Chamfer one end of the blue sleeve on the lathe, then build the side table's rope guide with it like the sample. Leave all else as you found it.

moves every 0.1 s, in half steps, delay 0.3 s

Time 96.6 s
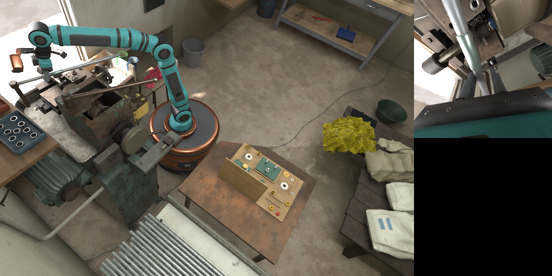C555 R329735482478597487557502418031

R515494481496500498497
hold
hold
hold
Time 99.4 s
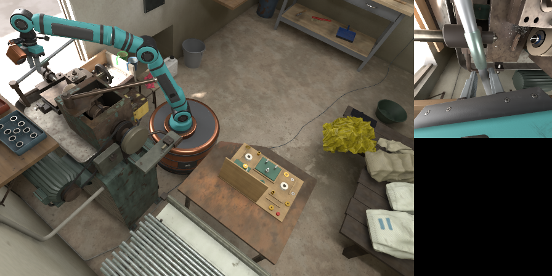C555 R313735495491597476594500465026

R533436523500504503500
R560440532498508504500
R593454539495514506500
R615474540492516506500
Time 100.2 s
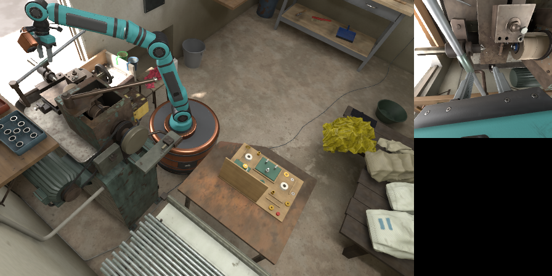C555 R332723504485595473590501456044

R627494544492520506500
R626494542492522506500
R628496538492520506500
R628500532493520508500
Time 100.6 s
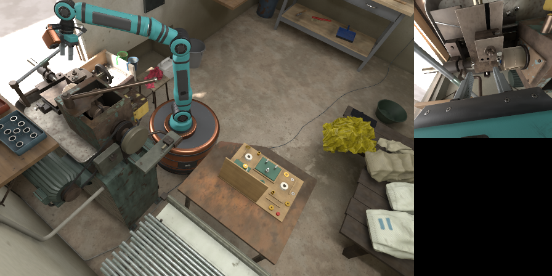C555 R352723510479594472584503446044

R630506521493522508500
R631514510493524508500
R628524492492524506500
R621532477492522506500
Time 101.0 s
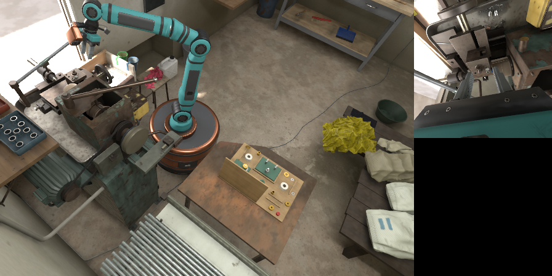C555 R374723517471591471576504435044

R613540461492522506500
R605548447492520506500
R593550441492520506500
R582548439492518506500
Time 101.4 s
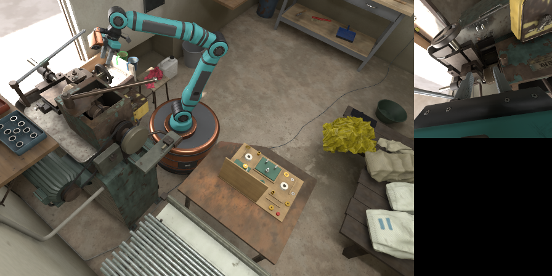C555 R399729514462588472564503424044

R575546440494516505500
R569544442494514505500
R567544443494514505500
R564542446494514505500
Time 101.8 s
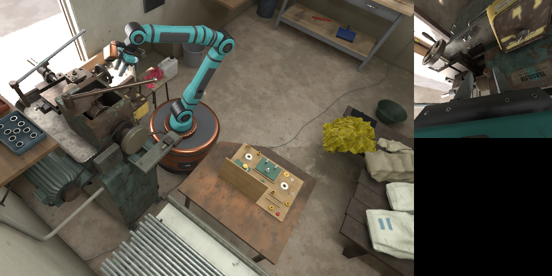C555 R413737504455585473556503417044

R564542446494514505500
R560542446495512504500
R544550449494510502500
R522558453496508501500
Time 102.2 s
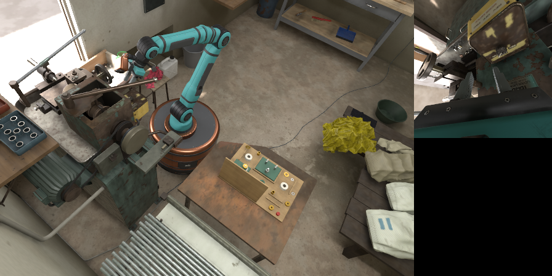C555 R426746493449582475546502411044

R498558464497506500500
R484550477
R484530489
hold
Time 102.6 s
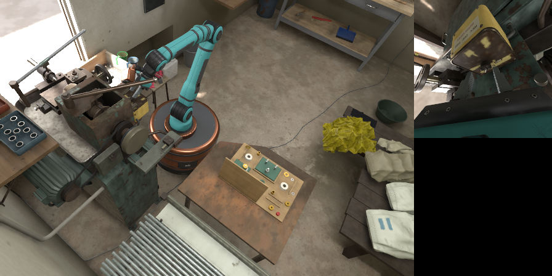C555 R431755484446581476541500409044

hold
hold
hold
hold
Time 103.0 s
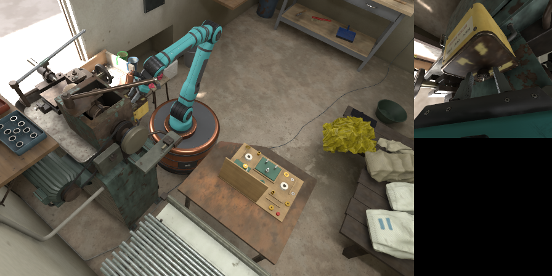C555 R429759483447581476541500409044

R500500500
R498500501
hold
hold
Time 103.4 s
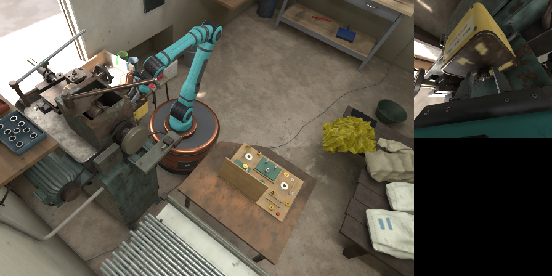C555 R429759483447581476541500409044

hold
R500498500500500500460
R500498500500500500460
R500498500500500500460
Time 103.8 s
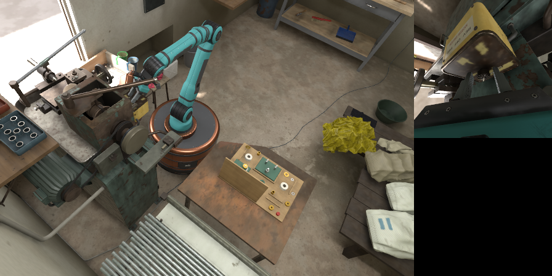C555 R429760483447581476541500409044

hold
hold
R501498502498492501500
R501498502500484503500
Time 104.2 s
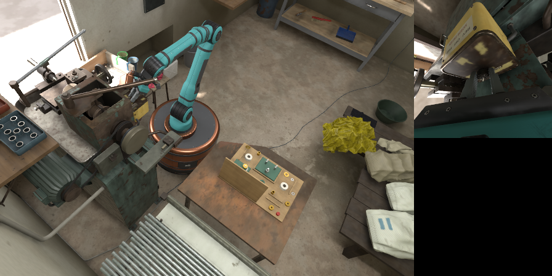C555 R429760483447581476541500409027

R501498502498472501500
R501498502500464500500
R500498503500460500500
R500500503500458500500
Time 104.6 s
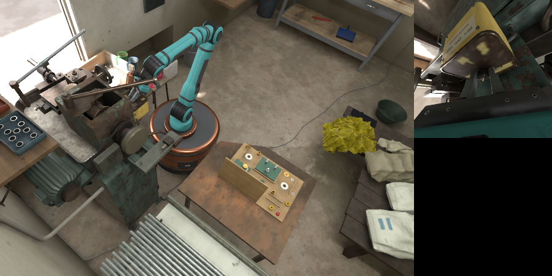C555 R429760483448581473546500411027

R500500503500458500500
R500500503500458500500
R500500503500460500500
R500498503500460500500
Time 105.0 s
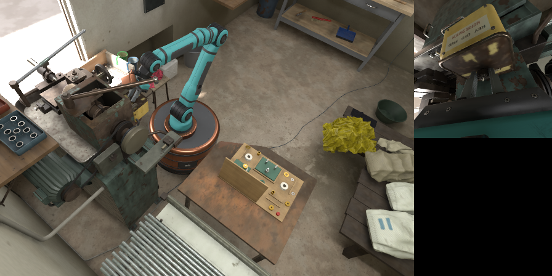C555 R429760483458581459570500428027

R501498502500460500500
R500498500500460500500
R500498500500466500500
R500498500500474500500
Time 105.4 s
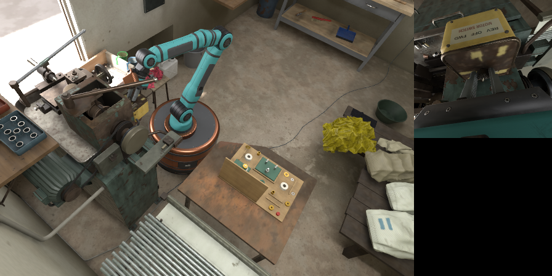C555 R429760483468581451584500445027

hold
hold
hold
R500498500500498500517
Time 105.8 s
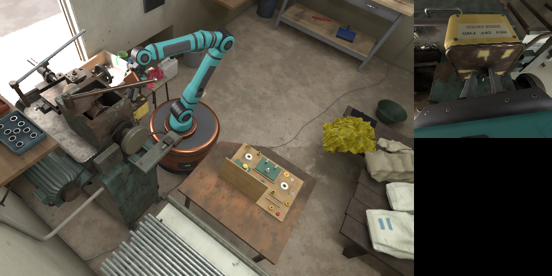C555 R429760483479581445593500464027

hold
hold
hold
hold
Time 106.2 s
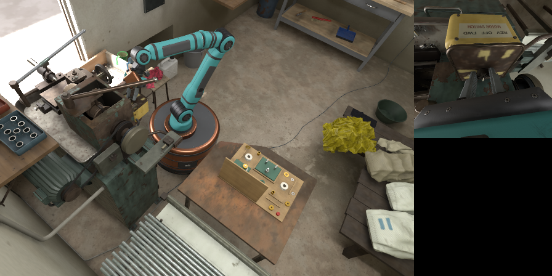C555 R429759483479581445593500464044

R504488512
R508468524
R517440535500504500500
R522416539498508501500
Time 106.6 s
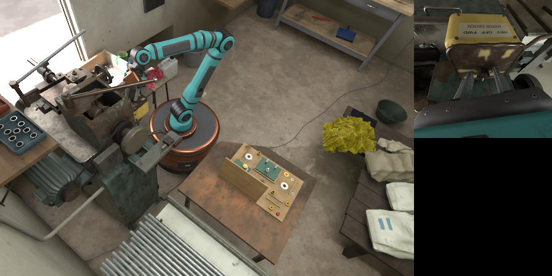C555 R429759483479581445594500465044

R527396532495518504500
R532382518494526505500
R536372508492534509500
R538368503492536509500
